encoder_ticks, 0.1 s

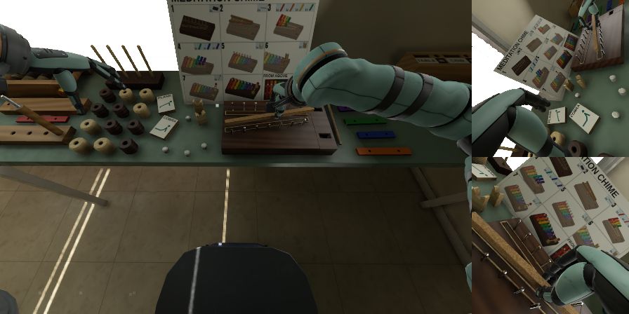R joints 84 58 -58 120 85 -101 101, 542 -105 873, 0 0 -100, 99 16 0, 8, tips 13 28 105, 17 49 106, 3 50 105. L joints 61 101 -30 118 123 -68 23, 500 300 963, 0 0 -100, -82 58 0, 81, tips 13 10 103, 18 -89 104, 3 -90 105. Torso joints 132. Base. Head 1 45. Camera 215 2 1218, 48 1 -88, 1 -100 0
3009,2706,1392,3413,3010,898,3194,8,13,28,105,17,49,106,3,50,105,2741,3203,1703,3386,3450,1271,2309,81,13,10,103,18,-89,104,3,-90,105,132,0,0,2048,2055,2563

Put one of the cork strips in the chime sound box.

3004,2703,1386,3412,2996,898,3186,0,14,34,103,17,45,104,3,48,105,2742,3202,1703,3386,3450,1271,2309,81,13,10,103,18,-89,104,3,-90,105,132,0,0,2048,2055,2563
